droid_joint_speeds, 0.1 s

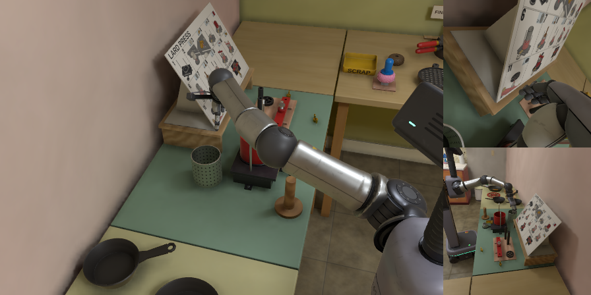R joints 113 12 -79 59 52 -60 28, 474 -585 176, 7 10 -99, -3 -99 -10, 81, tips 13 -14 101, 18 93 101, 3 96 101, -10 99 97. Torso joints 677. Base. Camera 381 452 943, 6 -76 -65, -100 -4 -5

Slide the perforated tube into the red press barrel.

[0.03, -0.63, 0.30, 0.66, 0.07, 0.56, -0.49, 0.00, 0.000, 0.000, 0.000, 0.000, 0.000, 0.000, 0.000, 0.000, 0.000, 0.000, 0.000, 0.000, 0.000, 0.000, 0.000, 0.00]
